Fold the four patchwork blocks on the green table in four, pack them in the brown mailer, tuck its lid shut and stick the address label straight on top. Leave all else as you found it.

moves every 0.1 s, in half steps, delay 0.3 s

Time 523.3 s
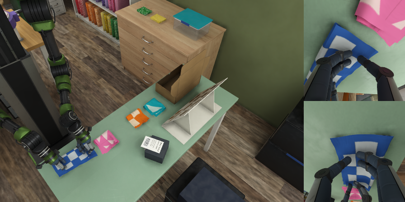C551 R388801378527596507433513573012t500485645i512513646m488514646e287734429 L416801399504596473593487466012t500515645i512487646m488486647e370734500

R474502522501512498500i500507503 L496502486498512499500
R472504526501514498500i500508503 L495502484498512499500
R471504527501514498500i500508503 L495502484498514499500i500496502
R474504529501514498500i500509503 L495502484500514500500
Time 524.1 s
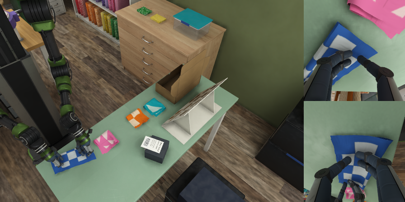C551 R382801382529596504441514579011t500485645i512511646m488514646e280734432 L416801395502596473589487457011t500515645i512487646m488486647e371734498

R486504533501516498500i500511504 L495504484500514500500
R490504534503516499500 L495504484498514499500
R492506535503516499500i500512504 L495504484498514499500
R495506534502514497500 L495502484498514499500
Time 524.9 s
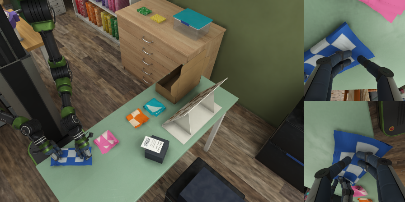C551 R379801392532595501454515588012t500485645i512512646m488514646e273732433 L415801390498596473582486445012t500515645i512486646m488486647e372733494

R508504532501516498500i500513504 L497504485500514500500
R510504531502516497500 L495504484500514500500i500497502
R515504531502516497500 L497502485498514499500
R516504529502514497500 L495504484498514499500
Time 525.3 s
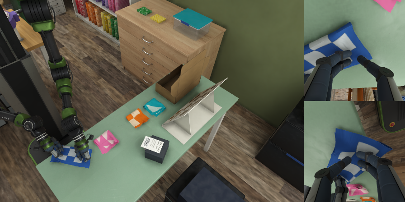C551 R379801397534594499461515591012t500485645i512513646m488514646e271732432 L414801387496596474578487439012t500515645i512485647m488486647e373733492

R519504527502514497500 L495504484497514501500
R519504527502514497500 L495504484499514502500i500497501
R522504526501514498500 L497504485500512500500
R525504525501514498500 L497504485500512500500
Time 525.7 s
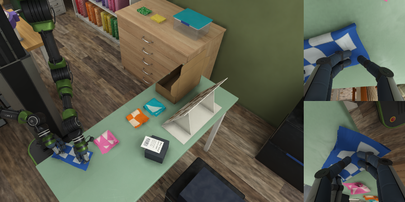C551 R381801401535594497469515594013t500485645i512515647m488514646e272733430 L414801385494596474573486433012t500515645i512485647m488486647e374733490

R527504522501514498500 L497502485500512500500i500498501
R522504517501512498500 L496502486500510500500
R518504512i500510503 L496504491500508500500
R510504508501506498500
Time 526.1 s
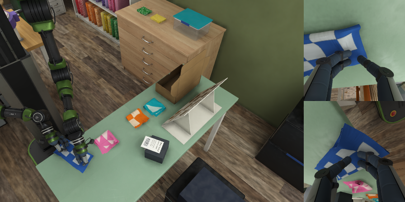C551 R384800405536593495476514596013t500485645i512515647m488514646e276733428 L413801382492596474569487428013t500515645i512485647m488486647e375732488

Li500499501
Ri500509502
Ri500508502
L500502500
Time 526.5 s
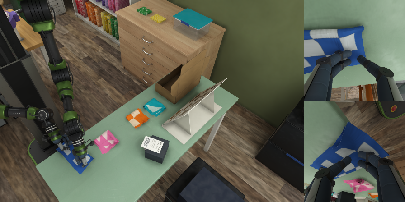C551 R387800407536593494481514597014t500485645i512516647m488514646e279734427 L413801380491596475565487425012t500515645i512485647m488486647e376732486

R500500500 L500498500
R497480498i500507503 L500480500
R489456491 L499460502
R476436477499498502500i500503501 L500440512497496498500i500500499
R459430463495494504500i500495498 L499434527497490496500t500501500m500499500
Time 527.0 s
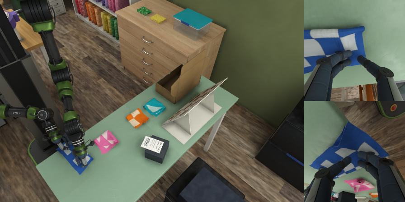C551 R387800407536593494482514597014t500485645i512516647m488514646e280734427 L413801380491596475565487425012t500515645i512486647m488486647e376732486

R439438441493490508500i500492497 L498440561497484494500
R422448422491488511500 L493454590498478492500t500502500i500499500m500498500
R414456408491488511500 L478470597497478489500
R413462401490486513500 L457484588496482486500t500502500i500498500m500497500
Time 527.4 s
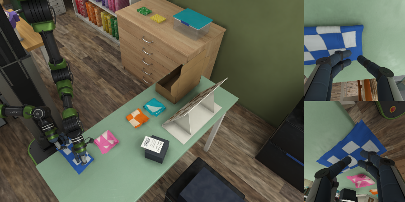C551 R385793404535593494481514597016t500485645i512521649m488514646e276733428 L413794381492596474566486426013t500515645i512485647m488486647e375733489

R426466395492482514500 L436496579497486485500m500498500
R442468390492478514500 L420502574498490483500t500502500i500497500m500497500
R462472401493478512500 L410504571497490480500i500498500
R477478418492482510500 L405506568497490477500t500502500i500498500m500498500
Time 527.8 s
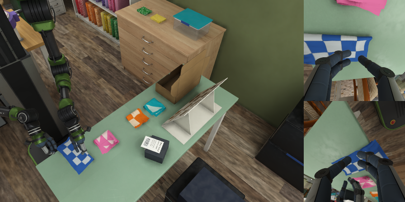C551 R372785391530595492473516595013t500485645i512515647m488514646e267731433 L411788395500596472573481434016t500517645i512484647m488484647e369734503

R487486449494488506500 L400510564495486476500
L397512557492484473500t500502500i500498500m500498500
R496498491 L402514548491484472500
L411514540487484470500t500502500i500498500m500498500
